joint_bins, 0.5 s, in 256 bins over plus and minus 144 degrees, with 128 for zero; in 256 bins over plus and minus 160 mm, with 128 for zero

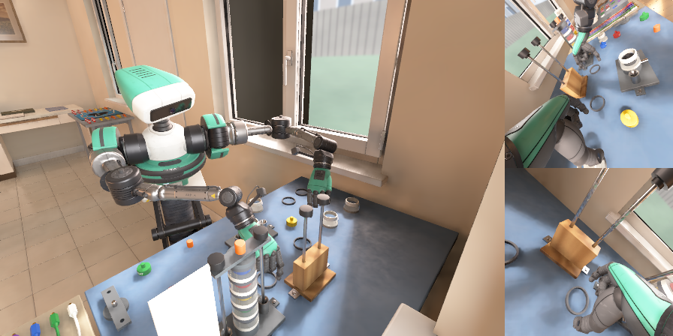R joints 102 -10 -86 48 60 -61 39, 664 176 47, 0 -1 -100, 91 41 0, 49, tips 15 3 124, 15 90 126, 6 44 74, -10 40 66, -21 39 60. L joints 114 90 -95 95 115 -64 -43, 518 426 87, 0 -1 -100, -73 69 0, 49, tips 14 -3 124, 15 -90 125, 7 -44 74, -10 -41 65, -21 -39 59. Torso joints 125. Base. Camera 1146 -37 583, -85 33 -41, 38 92 -5

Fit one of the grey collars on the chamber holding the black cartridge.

128 128 128 128 128 128 128 128 128 128 128 128 128 128 128 128 128 128 128 128 128 128 128 125 128 128 119 129 130 125 129 128 128 128 128 128 128 128 128 128 128 128 128 128 128 128 128 128 128 128
